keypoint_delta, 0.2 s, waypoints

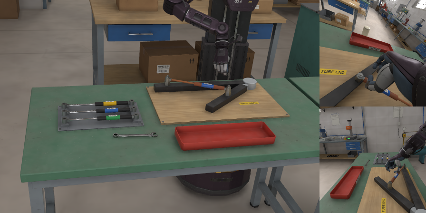R 342 717 1635, 25 97 -5, -27 2 -96, 11, tips 14 23 90, 15 56 91, 5 37 62, -8 34 56, -18 33 50. Base. Camera 843, 3 48 88, 100 -6 0

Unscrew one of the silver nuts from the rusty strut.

R533505488459507514454506506t500500500i500500500m500500501r500500500l501500500 B500500500
